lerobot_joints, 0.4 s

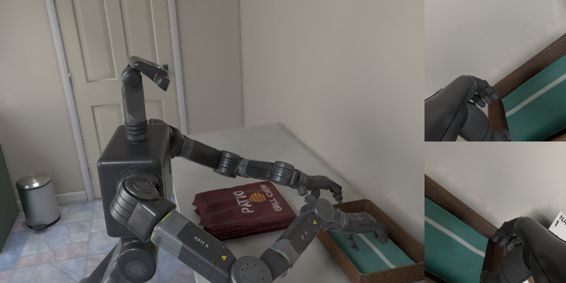R joints 61 29 -62 86 22 -53 48, 658 -105 920, 37 7 -93, 91 19 38, 55, tips 15 12 125, 21 81 125, 4 82 125, -13 82 122, -28 84 109. L joints 54 23 -58 95 1 -81 66, 613 115 920, 37 8 -93, -91 -19 -38, 55, tips 15 -12 124, 21 -82 125, 4 -82 125, -12 -82 121, -28 -84 109. Torso joints 296. Base. Camera 232 -1072 1667, -1 93 -38, 100 -2 -7
{"right_j1.pos": 60.9, "right_j2.pos": 28.8, "right_j3.pos": -62.3, "right_j4.pos": 85.7, "right_j5.pos": 21.5, "right_j6.pos": -52.5, "right_j7.pos": 48.0, "right_grip.pos": 58, "right_thumb_x.pos": 14.9, "right_thumb_y.pos": 11.6, "right_thumb_z.pos": 124.5, "right_index_x.pos": 20.7, "right_index_y.pos": 81.5, "right_index_z.pos": 125.5, "right_middle_x.pos": 3.8, "right_middle_y.pos": 82.2, "right_middle_z.pos": 125.2, "right_ring_x.pos": -12.9, "right_ring_y.pos": 82.4, "right_ring_z.pos": 122.0, "right_little_x.pos": -28.0, "right_little_y.pos": 84.5, "right_little_z.pos": 109.3, "left_j1.pos": 54.2, "left_j2.pos": 23.0, "left_j3.pos": -58.3, "left_j4.pos": 95.5, "left_j5.pos": 1.1, "left_j6.pos": -81.2, "left_j7.pos": 66.1, "left_grip.pos": 58, "left_thumb_x.pos": 14.9, "left_thumb_y.pos": -11.6, "left_thumb_z.pos": 124.1, "left_index_x.pos": 21.0, "left_index_y.pos": -81.8, "left_index_z.pos": 125.4, "left_middle_x.pos": 3.9, "left_middle_y.pos": -82.0, "left_middle_z.pos": 125.3, "left_ring_x.pos": -12.1, "left_ring_y.pos": -82.0, "left_ring_z.pos": 121.4, "left_little_x.pos": -27.7, "left_little_y.pos": -84.2, "left_little_z.pos": 109.2, "t1.pos": 295.8, "forward.pos": 0.0, "left.pos": 0.0, "turn_left.pos": 0.0}

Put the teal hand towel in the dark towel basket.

{"right_j1.pos": 61.9, "right_j2.pos": 30.2, "right_j3.pos": -62.1, "right_j4.pos": 88.9, "right_j5.pos": 22.8, "right_j6.pos": -55.1, "right_j7.pos": 48.2, "right_grip.pos": 58, "right_thumb_x.pos": 15.1, "right_thumb_y.pos": 10.9, "right_thumb_z.pos": 124.7, "right_index_x.pos": 20.7, "right_index_y.pos": 81.7, "right_index_z.pos": 125.5, "right_middle_x.pos": 3.6, "right_middle_y.pos": 82.4, "right_middle_z.pos": 125.1, "right_ring_x.pos": -12.9, "right_ring_y.pos": 82.6, "right_ring_z.pos": 122.0, "right_little_x.pos": -27.9, "right_little_y.pos": 84.6, "right_little_z.pos": 109.2, "left_j1.pos": 55.0, "left_j2.pos": 23.2, "left_j3.pos": -57.5, "left_j4.pos": 98.1, "left_j5.pos": 2.1, "left_j6.pos": -84.1, "left_j7.pos": 65.2, "left_grip.pos": 57, "left_thumb_x.pos": 15.1, "left_thumb_y.pos": -11.2, "left_thumb_z.pos": 124.0, "left_index_x.pos": 20.7, "left_index_y.pos": -82.0, "left_index_z.pos": 124.6, "left_middle_x.pos": 4.6, "left_middle_y.pos": -82.0, "left_middle_z.pos": 125.1, "left_ring_x.pos": -12.0, "left_ring_y.pos": -82.1, "left_ring_z.pos": 121.7, "left_little_x.pos": -27.1, "left_little_y.pos": -84.7, "left_little_z.pos": 109.7, "t1.pos": 296.1, "forward.pos": -0.1, "left.pos": 0.2, "turn_left.pos": 0.0}
